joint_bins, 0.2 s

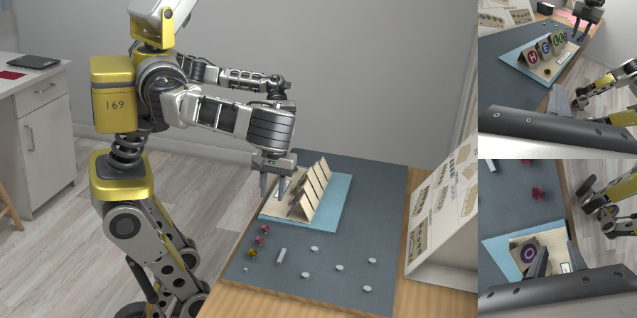R joints 100 59 -119 131 -100 71 17, 322 -213 79, 1 0 -100, -83 56 0, 37. L joints 50 44 -58 80 -56 73 -83, 457 116 108, -16 -87 -47, -98 18 0, 0. Torso joints 391. Base. Camera -120 -1441 817, 24 86 -44, 97 -26 3

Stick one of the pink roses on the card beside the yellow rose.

132 172 121 145 118 135 102 86 128 128 128 128 128 128 128 0 128 128 128 128
